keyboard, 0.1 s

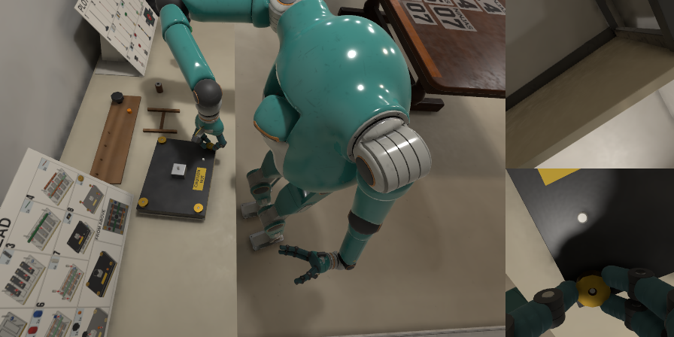R -58 720 492, 0 100 1, -91 0 42, 15, tips 0 -16 145, 12 17 146, -12 15 146. L 245 934 149, -98 -14 -11, 17 -58 -79, 126, tips 0 75 145, 12 -74 147, -12 -74 147. Base. Camera 1544, 10 86 49, 99 -12 0

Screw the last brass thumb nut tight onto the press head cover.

R> s1 e12 x14
